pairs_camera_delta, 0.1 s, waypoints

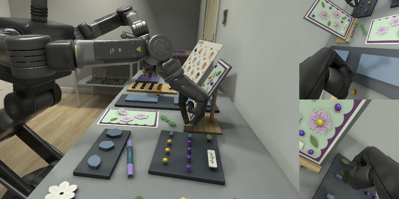R 120 60 622, -2 95 32, 98 8 -17, 2, tips 15 35 125, 16 59 126, 7 44 67, -10 41 60, -21 40 54. L 4 -109 976, -3 95 32, -63 -26 73, 0, tips 21 -44 80, 18 -46 124, 7 -44 75, -10 -40 66, -22 -39 60. Base. Camera 325, 3 -95 -32

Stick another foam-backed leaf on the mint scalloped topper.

R: position x=-4 y=-1 z=+2 grip=-2 thumb thumb_x=+1 thumb_y=+8 thumb_z=-2 index index_x=+1 index_y=-7 index_z=-2 middle middle_x=+0 middle_y=+0 middle_z=+0 ring ring_x=+0 ring_y=+0 ring_z=+0 little little_x=+0 little_y=+0 little_z=+0 | L: position x=+0 y=+0 z=+0 rotation rx=-0.2 ry=+0.3 rz=-0.2 thumb thumb_x=+0 thumb_y=-1 thumb_z=+0 index index_x=+0 index_y=-2 index_z=+1 middle middle_x=+0 middle_y=+0 middle_z=+0 ring ring_x=+1 ring_y=+0 ring_z=+0 little little_x=+0 little_y=+0 little_z=+0 | base forward=+0 left=+0 turn_left=+0.0
